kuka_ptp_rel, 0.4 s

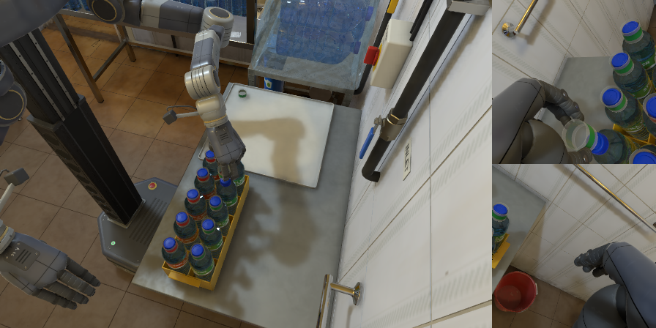R joints 88 63 -50 109 69 -97 2, 400 -430 358, 0 0 -100, 100 0 0, 96, tips 15 -12 123, 21 106 124, 4 106 125, -13 107 122, -28 104 102. L joints 17 75 -79 85 56 -66 30, 540 -44 263, 0 0 -100, -79 61 0, 30, tips 15 -24 124, 24 -69 126, 6 -69 125, -10 -43 56, -22 -42 51. Torso joints 729. Base. Camera 790 -457 995, -23 51 -83, 92 40 -1

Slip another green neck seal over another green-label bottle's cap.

L: PTP_REL {A1 0.35, A2 -3.24, A3 -1.83, A4 -0.66, A5 -2.92, A6 2.52, A7 -0.11}
L: GRIP(14.7)
L: SET_thumb({thumb_x 0.0, thumb_y 2.5, thumb_z 0.8})
L: SET_index({index_x -0.1, index_y -1.5, index_z 0.4})
L: SET_middle({middle_x 0.0, middle_y -1.3, middle_z -0.2})
L: SET_ring({ring_x 0.1, ring_y 0.7, ring_z 1.1})
